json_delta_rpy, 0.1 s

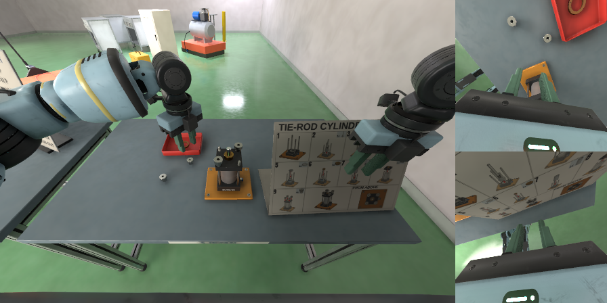R 417 -310 220, 0 1 -100, -9 -100 -1, 30. L 542 128 184, 2 3 -100, 80 -60 0, 36. Base. Head 0 45. Camera 191 0 503, 71 0 -71, 0 -100 0

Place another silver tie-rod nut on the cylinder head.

{"left": {"position": {"x": -1.9, "y": 20.8, "z": -12.5}, "rotation": {"roll": -0.6, "pitch": 0.3, "yaw": 11.2}}}
